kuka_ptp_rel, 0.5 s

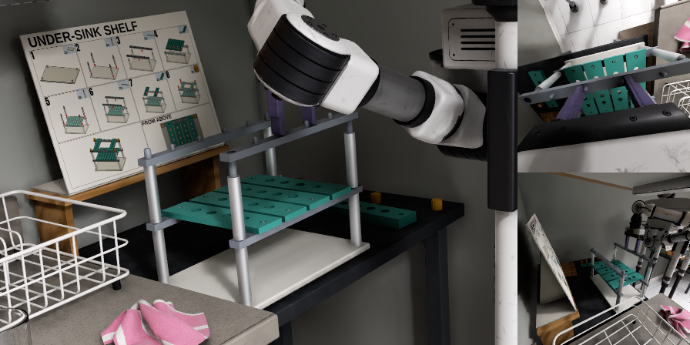R joints -85 110 58 130 55 99 126, 534 63 1138, 1 1 -100, -1 100 1, 73. Torso joints 661. Base. Camera -320 1098 1406, 65 -72 -25, -75 -65 -9

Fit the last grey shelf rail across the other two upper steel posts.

PTP_REL {A1 0.03, A2 -0.90, A3 1.40, A4 1.29, A5 1.44, A6 -0.93, A7 -0.40}
GRIP(62.7)
